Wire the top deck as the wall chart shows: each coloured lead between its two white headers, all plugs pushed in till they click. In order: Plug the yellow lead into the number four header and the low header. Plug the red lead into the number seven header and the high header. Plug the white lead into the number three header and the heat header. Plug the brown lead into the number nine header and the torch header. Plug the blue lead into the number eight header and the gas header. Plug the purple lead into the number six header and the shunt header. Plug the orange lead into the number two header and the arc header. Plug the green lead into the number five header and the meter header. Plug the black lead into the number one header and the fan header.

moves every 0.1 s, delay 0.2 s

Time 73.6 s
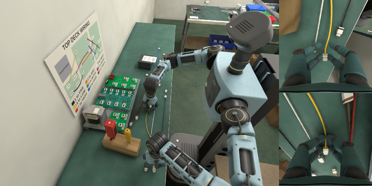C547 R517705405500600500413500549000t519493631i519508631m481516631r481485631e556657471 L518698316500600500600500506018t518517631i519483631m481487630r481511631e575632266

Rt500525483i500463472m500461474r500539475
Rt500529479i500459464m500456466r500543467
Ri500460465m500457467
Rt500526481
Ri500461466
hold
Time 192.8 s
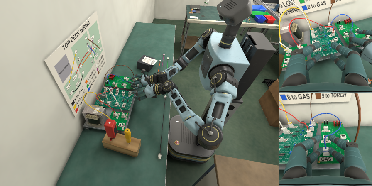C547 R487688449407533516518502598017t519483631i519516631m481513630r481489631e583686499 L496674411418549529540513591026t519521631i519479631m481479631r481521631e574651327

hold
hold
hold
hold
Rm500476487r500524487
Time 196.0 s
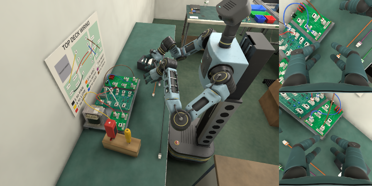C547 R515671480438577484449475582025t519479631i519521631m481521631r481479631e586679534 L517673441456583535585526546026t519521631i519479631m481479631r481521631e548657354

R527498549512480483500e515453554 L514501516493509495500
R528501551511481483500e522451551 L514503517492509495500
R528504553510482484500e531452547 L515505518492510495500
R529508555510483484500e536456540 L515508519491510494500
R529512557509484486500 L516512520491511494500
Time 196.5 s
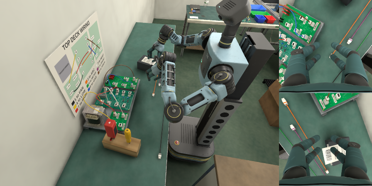C547 R527671501464592485421479557025t519479631i519521631m481521631r481479631e594660557 L523674449468590529592523531026t519521631i519479631m481479631r481521631e542656364

R530517559508486487500 L517515521490512493500
R530522560507488489500 L518519522490513493500e492494528
R531526561506490491500 L518523522489514492500e492489527
R531528561506491492500 L518525522489514493500e494491529
R530529561505491493500 L518526522489514492500e497498532
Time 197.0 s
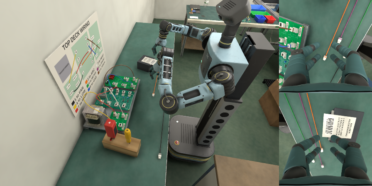C547 R540679527486599491407490535025t519479631i519521631m481521631r481479631e614646568 L530681458482596519598516510026t519521631i519479631m481479631r481521631e538654377

R529529559505492493500 L518525521490513493500
R527527555505493494500 L517524519490512493500
R523522546505494495500 L515520516492511494500
R518516534504495496500 L512515511494508495500e502499520
R512510520 L508508507497505497500e500495512
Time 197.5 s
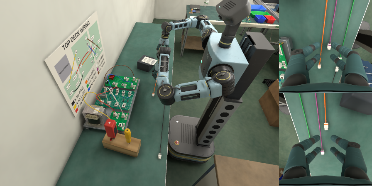C547 R553692554497600497403498522025t519479631i519521631m481521631r481479631e630629570 L538692468496600504599505488026t519521631i519479631m481479631r481521631e538654392

R506504509
L501501500500501500500
hold
R501499499
L501499499
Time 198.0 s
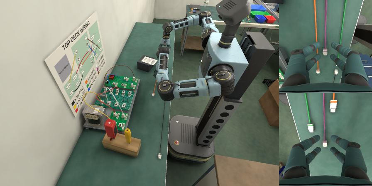C547 R557696562500600499402500519025t519479631i519521631m481521631r481479631e631626570 L540696471500600500598500482026t519521631i519479631m481479631r481521631e538653395

hold
hold
R501499497 L501500497
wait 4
R501506499500499499500 L500506498t500498500i500504499m500504499r500496499
R502512498 L499512497500499500500t500490496i500517494m500517494r500484494
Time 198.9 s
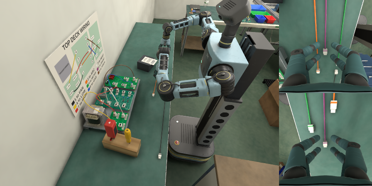C547 R557696561500600499402500519025t519479631i519521631m481521631r481479631e631626570 L540696470500600500598500482026t519521631i519479631m481479631r481521631e538653394

R502516498 L499517496t500497499i500506498m500506498r500495498
R502516498501499500500 L500517497t500489496i500518493m500517493r500483493
R501512498 L501513498t500500501i500501501m500501501r500500501
R501508498 L501509499t500493498i500510497m500510497r500490497
R501506499 L501506499t500506503i500488505m500489505r500511505
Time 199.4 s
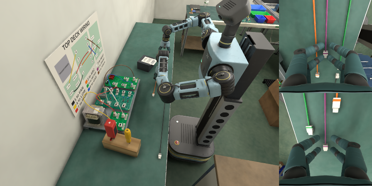C547 R557702561501600500402501517025t519479631i519521631m481521631r481479631e630628570 L540702469500600500599500483002t519512628i519494626m481493626r481507626e539656393

R501506499 L500506499
R501505499 L501506498m500487504
R500504499 L500508498m500486504
Lm500486505
hold
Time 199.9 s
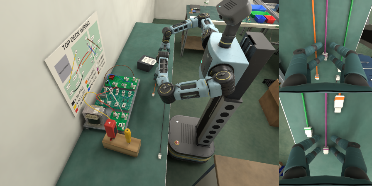C547 R557705561501600500401501517025t519479631i519521631m481521631r481479631e630630570 L540704469499600500598501483018t519517631i519483631m481484630r481517631e539657393

Lm500500501
L501500499m500501500
Lm500502500
hold
Lm500502500
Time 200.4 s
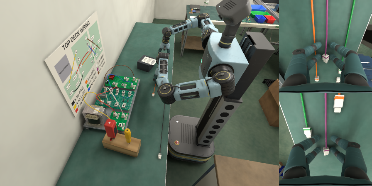C547 R557705561501600500401501517025t519479631i519520631m481521631r481479631e630630570 L539705469499600500599501483019t519518631i519482631m481480632r481518631e539657393

Rt499499500 Lm500503500
hold
Lm500503499
Lm500503499
Lm500503499
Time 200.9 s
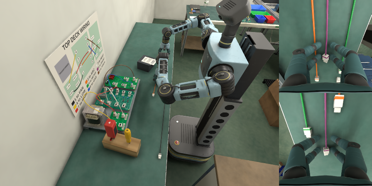C547 R557705561501600500402501517026t518479631i519520631m481521631r481479631e630630570 L539705469499600500599501483019t519518631i519482631m481481632r481518631e539657393

Lm500501500
hold
Rt501500500 Lm500499500
hold
hold
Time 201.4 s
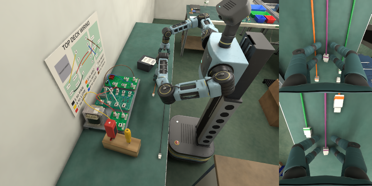C547 R557705561501600500402501517026t518479631i519520631m481521631r481479631e630630570 L540705469500600500599500483020t519518631i519482631m481483631r481518631e539657393

hold
hold
hold
Li500500499
Rt500501500
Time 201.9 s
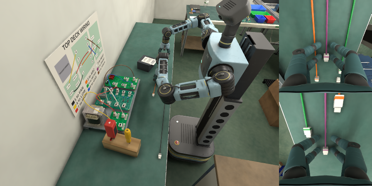C547 R557705561501600500401501517026t519479631i519520631m481521631r481479631e630630570 L540705469500600500599500483020t519518631i519482631m481482631r481518631e539657393

L502499499
Rt499501500
L502499499i500500501
hold
L501500499
Rt501499500
L501500499
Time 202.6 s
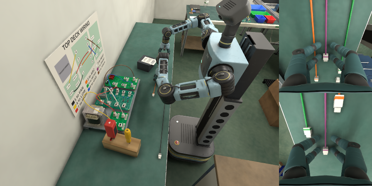C547 R557705561501600500401501517025t519479631i519520631m481521631r481479631e630630570 L540705469500600500599500483020t519518631i519482631m481482631r481518631e539657393

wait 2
Lt500496500i500506500m500504500r500495500
hold
Lt500496500m500504500r500495500
Lt500496500i500506500m500504500r500495500
Lt500496500i500506500m500499500r500499500
Lt500496500i500506500
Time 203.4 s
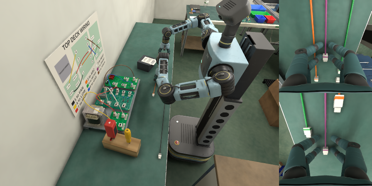C547 R557705561501600500401501517026t519479631i519520631m481521631r481479631e630630570 L540705469500600500599500483009t519513631i519488631m481485631r481514631e539657393

Lt500496500i500506499r500500499
Lt500496501i500506500
Lt500496500i500506500
Lt500495500
Lt500493499i500506499
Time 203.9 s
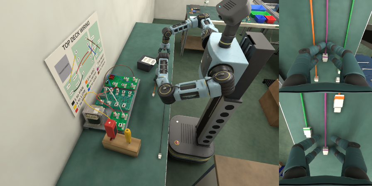C547 R557705561501600500401501517026t519479631i519520631m481521631r481479631e630630570 L540705469500600500599500483000t519508632i519494632m481484631r481514631e539657393

Lt500493499
Lt500493497i500509496m500506498r500495498
Lt500481489i500528483m500525488r500476488
Lt500471480i500541467m500539475r500462475
Lt500468476i500546458m500542468r500458468
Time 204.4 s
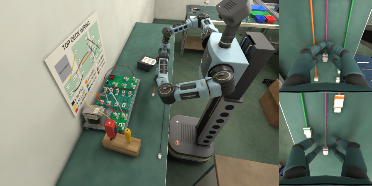C547 R557705561501600500401501517026t519479631i519520631m481521631r481479631e630630570 L540705469500600500599500483000t519506632i519494633m481486630r481513630e539657393

Rt499500500 Lt500469477i500545459m500541469
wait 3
Lt500492494i500523484
Lt500512500i500492499
Rt501500500 Lt500512500
Li500492500
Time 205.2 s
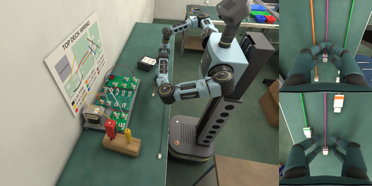C547 R557705561501600500402501517026t518479631i519520631m481521631r481479631e630630570 L540705469500600500599500483000t519508631i519496631m481487630r481511630e539657393

Li500491501
Li500490500
hold
hold
hold
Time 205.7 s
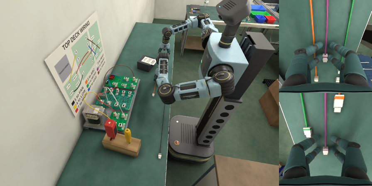C547 R557705561501600500402501517026t519479631i519520631m481521631r481479631e630630570 L540705469500600500599500483018t519517631i519483631m481487630r481511630e539657393

hold
R501491499
R501482499
R501476499
R501477499
R501484499
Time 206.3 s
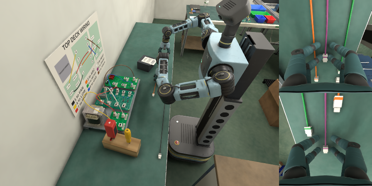C547 R557702561500600500402500517026t519479631i519520631m481521631r481479631e631627570 L540705469500600500599500483021t519517631i519480631m481487630r481511630e539657393

hold
hold
hold
R500508499500501500500
R500517499
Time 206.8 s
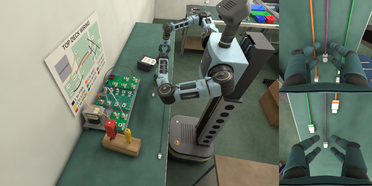C547 R557697561501600500401500517026t519479631i519520631m481521631r481479631e631626570 L540705469500600500599500483021t519517631i519480631m481487630r481511630e539657393

R501523498500501501500
R501521499
R501514499
R501506499
R501501499500500500500
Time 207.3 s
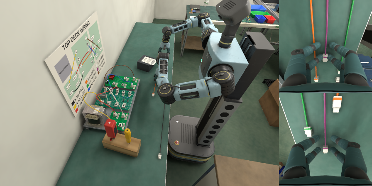C547 R557705561500600500402500518026t519479631i519520631m481521631r481479631e630629570 L540705469500600500599500483021t519517631i519480631m481487630r481511630e539657393

hold
Rt499500500
Rt499504500i500496500m500496500r500504500
hold
Rt500504500i500496500
Rt500504500i500496500m500496500r500504500
Rt500504500i500496500m500496500r500504500
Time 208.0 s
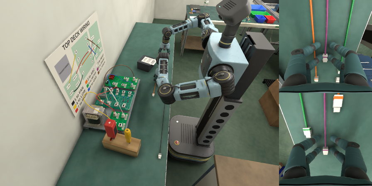C547 R557705561500600500402500518019t518482631i519518631m481518631r481482631e630629570 L540705469500600500599500483021t519517631i519480631m481487630r481511630e539657393

Rt500504500i500496500r500504500
Rt500504500i500496500m500496500r500504500
Rt500504500i500496500m500496500r500504500
Rt500504500i500496500m500501500r500499500
Rt500504500i500496500r500499500
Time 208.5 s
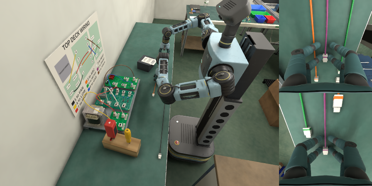C547 R557705561500600500402500518009t518488631i519512631m481514631r481485631e630629570 L540705469500600500599500483021t519517631i519480631m481487630r481511630e539657393

Rt500504500i500496500r500500499
Rt500505500i500496500
Rt500505500i500501500
Rt500505500i500501500r500499500
Rt500506500
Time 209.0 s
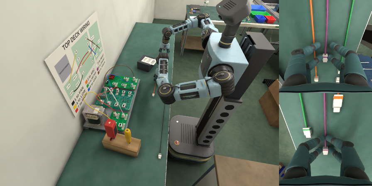C547 R557705561500600500402500518000t518493631i519508631m481515631r481485631e630629570 L540705469500600500599500483021t519517631i519480631m481487630r481511630e539657393

Rt500506497i500491496m500493497r500507498
Rt500517490i500473485m500474488r500525488
Rt500526481i500459470m500461474r500539475
Rt500528478i500457464m500459469r500541469
Ri500458465
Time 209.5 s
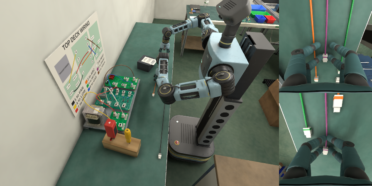C547 R557705561500600500402500518000t518497631i519508631m481513630r481487630e630629570 L540705469500600500599500483021t519517631i519480631m481487630r481511630e539657393

Rt500527480
hold
hold
Rt500498498i500490494
Rt500485502i500509501
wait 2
Rt501493501
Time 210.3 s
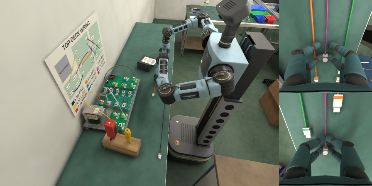C547 R557705561500600500402500518002t518490630i519509630m481512630r481488630e630629570 L540705469500600500599500483021t519517631i519480631m481487630r481511630e539657393

Rt501492500
hold
hold
Rt499505500i500502499
Ri500503499
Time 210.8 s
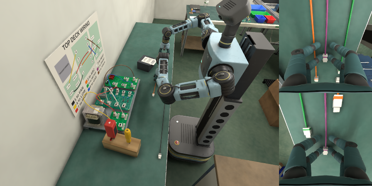C547 R557705561500600500402500518021t519479631i519516631m481512630r481488630e630629570 L540705469500600500599500483021t519517631i519480631m481487630r481511630e539657393

Rt499507500
Rt500506500i500501500
Ri500499500
R500498498t501502499 L501498499
R501491496 L501491498
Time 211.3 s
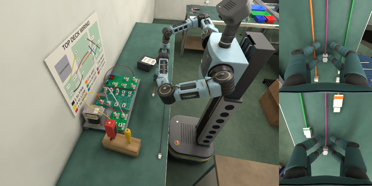C547 R557705561500600500402500518016t518486631i519518631m481512630r481488630e630629570 L540705469500600500599500483021t519517631i519480631m481487630r481511630e539657393

R501483493t500495500 L501482495
R500474484 L500474487
R498470473i500500501 L499471476500501500500e492481481
R495472457t500499500 L496474460e491476463
R492478444 L493479445
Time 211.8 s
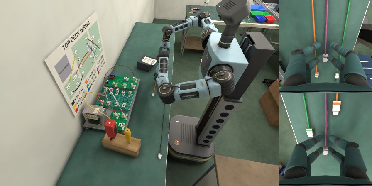C547 R557699557500600500402500518017t519484631i519517630m481512630r481488630e630628570 L540699467500600500599500483021t519517631i519480631m481487630r481511630e538654389

R490484434 L490484434
R489488429e456556492 L488488429
R488491427e446555485 L488492427
R487493426e439542480 L488494426
R486495426e437525478 L488496425
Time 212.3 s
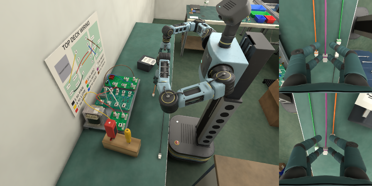C547 R553691531500600500402500519018t519483631i519517631m481512630r481488630e616647568 L536690441499600501598501482021t519517631i519480631m481487630r481511630e540648362

R487496427e436507476 L488497426
R488497432e441495477 L488498431
R490497439e448488478 L490498439
R492498454e460487480 L492498453
R495499468e474492485 L495499467
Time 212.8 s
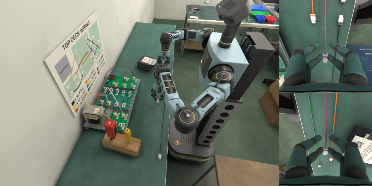C547 R547689500500600501402500518018t519483631i519517631m481512630r481488630e589652557 L531689410499600501598501482021t519517631i519480631m481487630r481511630e557642335

R498500483 L498499483
L500499493
hold
hold
R501499501499500500500
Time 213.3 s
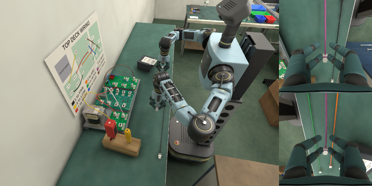C547 R545689488500600501402500518018t519483631i519517631m481512630r481488630e582650553 L529689398500600500598500482021t519517631i519480631m481487630r481511630e563639330

hold
hold
hold
hold
R501500501 L501500501
L501500502
